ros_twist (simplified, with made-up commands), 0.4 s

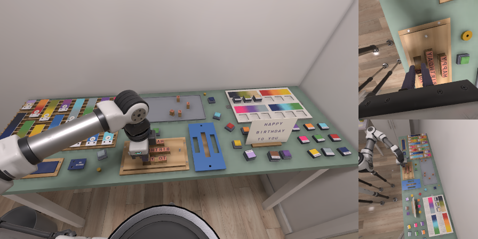R 556 31 69, 0 0 -100, 99 -13 0, 16. Base. Head -13 48. Camera 247 -17 570, 65 -15 -74, -22 -98 0

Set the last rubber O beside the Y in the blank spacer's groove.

twist: {linear: {x: 0.000, y: 0.000, z: -0.046}, angular: {x: 0.00, y: 0.00, z: 0.00}}
gripper: {position: 0.009}
cmd_vel: {linear: {x: 0.000, y: 0.000}, angular: {z: 0.000}}
head: {pan: 0.00, tilt: 0.00}
